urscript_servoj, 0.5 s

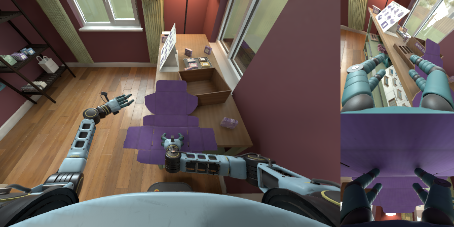R joints 27 21 -87 106 -20 -84 -1, 397 -12 849, 75 0 -66, 1 100 0, 70, tips 19 -43 131, 19 43 131, -19 43 131, -19 -43 131. L joints 9 24 2 79 93 -43 44, 613 267 954, 79 -56 -24, -41 -78 48, 53, tips 19 34 131, 19 -34 131, -19 -34 131, -19 34 131. Torso joints 787. Base. Head 0 54. Camera 123 0 1477, 58 0 -81, 0 -100 0
servoj([0.4689, 0.3747, -1.5146, 1.8490, -0.3563, -1.4664, -0.0104]) # right
rq_move(95) # right
set_thumb([0.019, -0.043, 0.131]) # right
set_index([0.019, 0.043, 0.131]) # right
set_middle([-0.019, 0.043, 0.131]) # right
set_ring([-0.019, -0.043, 0.131]) # right
servoj([0.1568, 0.4180, 0.0315, 1.3822, 1.6287, -0.7516, 0.7743]) # left
rq_move(135) # left
set_thumb([0.019, 0.034, 0.131]) # left
set_index([0.019, -0.034, 0.131]) # left
set_middle([-0.019, -0.034, 0.131]) # left
set_ring([-0.019, 0.034, 0.131]) # left
set_torso([0.787])
set_base([0.000, 0.000, 0.0000])
set_head([0.0014, 0.9508])

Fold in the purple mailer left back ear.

servoj([0.4652, 0.3687, -1.5183, 1.8230, -0.3535, -1.4500, -0.0016]) # right
rq_move(78) # right
set_thumb([0.021, -0.042, 0.132]) # right
set_index([0.019, 0.052, 0.131]) # right
servoj([0.4262, 0.3580, 0.0848, 1.0910, 1.4771, -1.3016, 1.2982]) # left
rq_move(134) # left
set_thumb([0.019, 0.035, 0.131]) # left
set_index([0.019, -0.035, 0.131]) # left
set_ring([-0.019, 0.035, 0.131]) # left
set_torso([0.786])
